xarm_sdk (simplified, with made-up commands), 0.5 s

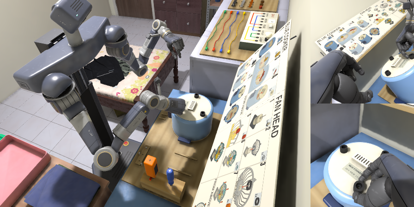R 461 103 190, -17 48 -86, 94 34 0, 14, tips 15 25 124, 15 63 126, 7 45 63, -10 43 56, -22 42 51. L 364 360 313, 50 -36 -79, -64 46 -62, 22, tips 15 -21 124, 15 -73 126, 7 -44 74, -10 -40 66, -21 -40 59. Base. Camera 758 -603 1003, -37 60 -71, 90 42 -10
right.set_servo_cartesian([460.8, 102.6, 190.3, -180.0, -30.4, 110.0])
right.set_gripper_position(124)
right.move_thumb(15.2, 25.2, 124.2)
right.move_index(15.4, 62.8, 125.7)
right.move_middle(6.9, 45.5, 62.9)
right.move_ring(-9.9, 43.1, 55.9)
right.move_little(-21.9, 41.6, 51.1)
left.set_servo_cartesian([364.1, 359.8, 312.9, -141.9, 0.1, -126.0])
left.set_gripper_position(198)
left.move_thumb(15.4, -20.9, 124.4)
left.move_index(15.1, -72.8, 125.6)
left.move_middle(6.6, -43.8, 74.4)
left.move_ring(-10.0, -40.4, 65.9)
left.move_little(-21.3, -39.6, 59.1)
base.move(0.0, 0.0, 0.0)

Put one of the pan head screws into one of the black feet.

right.set_servo_cartesian([460.9, 102.5, 190.1, -180.0, -30.4, 110.0])
right.set_gripper_position(191)
right.move_thumb(15.2, 21.8, 124.2)
right.move_index(15.4, 71.8, 125.7)
right.move_middle(5.9, 44.6, 71.8)
right.move_ring(-9.8, 40.6, 60.8)
right.move_little(-21.1, 39.7, 57.6)
left.set_servo_cartesian([364.0, 359.8, 312.9, -142.0, 0.1, -126.0])
left.set_gripper_position(201)
left.move_thumb(15.9, -20.9, 124.4)
left.move_index(14.9, -72.7, 125.6)
left.move_middle(6.5, -43.9, 74.6)
left.move_ring(-10.1, -40.3, 65.4)
left.move_little(-21.0, -39.6, 59.1)
base.move(-0.1, -0.1, 0.0)
